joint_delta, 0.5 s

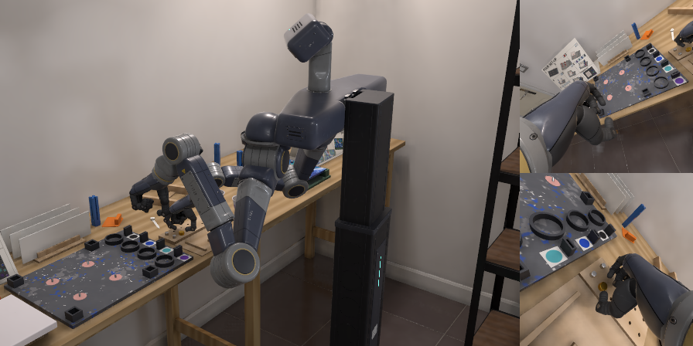R joints 11 32 -62 86 5 -72 42, 504 24 25, 0 0 -100, 97 23 0, 17, tips 17 24 107, 17 70 108, 6 43 74, -10 40 66, -21 39 60. L joints 98 57 -46 127 74 -106 7, 322 381 273, 0 0 -100, -100 0 0, 15, tips 17 -26 107, 17 -68 108, 6 -44 74, -10 -40 66, -21 -39 60. Torso joints 619. Base. Camera -589 1463 934, 45 -82 -36, -88 -48 0

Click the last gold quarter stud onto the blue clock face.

R500489497483490523502498t500503500i500498500m500500500r500500499l500501500 L500500500500500500500501t500500500m500500499r500500500l500500500 B500500500
